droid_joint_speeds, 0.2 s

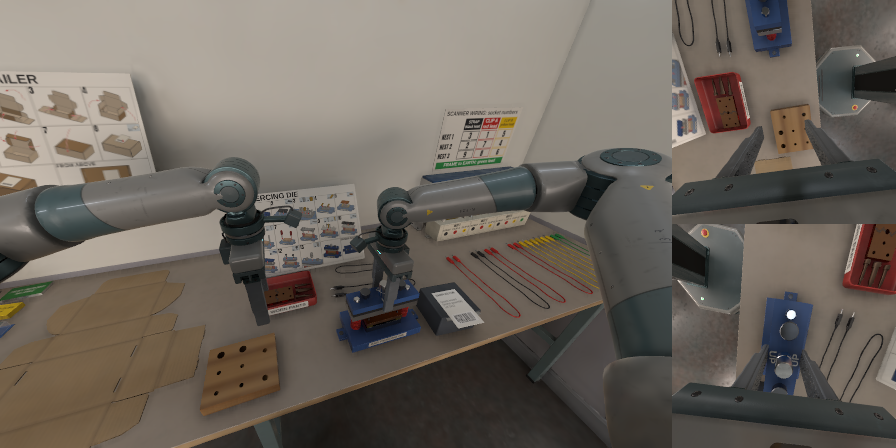R joints 113 47 -114 121 -80 76 -24, 517 -238 916, 0 0 -100, 100 6 0, 54. L joints 100 24 -83 114 102 -97 4, 498 51 998, 0 0 -100, -100 -5 0, 76. Torso joints 627. Base. Camera 145 -23 1377, 84 -20 -50, -24 -97 0

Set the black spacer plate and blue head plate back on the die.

[-0.06, 0.00, -0.02, -0.02, -0.05, -0.04, -0.01, 0.47, 0.00, -0.01, 0.00, -0.02, 0.00, 0.00, -0.01, 0.40, -0.001, 0.000, 0.000, 0.00]
